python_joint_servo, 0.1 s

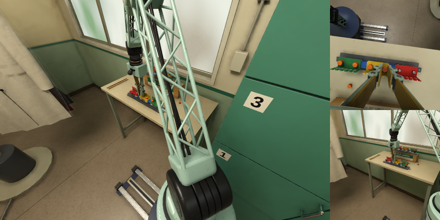R joints 31 38 100 0 42 -120, 701 -399 83, 0 0 -100, 100 -1 0, 18. Torso joints 80. Base. Camera 31 144 665, 45 -58 -68, -79 -61 0
arm.servo_j([0.536, 0.662, 1.751, -0.001, 0.731, -2.097])
arm.gripper.move(0.018)
torso.move(0.080)
base.move(0.000, 0.000, 0.000)

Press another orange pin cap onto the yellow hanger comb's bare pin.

arm.servo_j([0.536, 0.671, 1.756, -0.002, 0.716, -2.096])
arm.gripper.move(0.008)
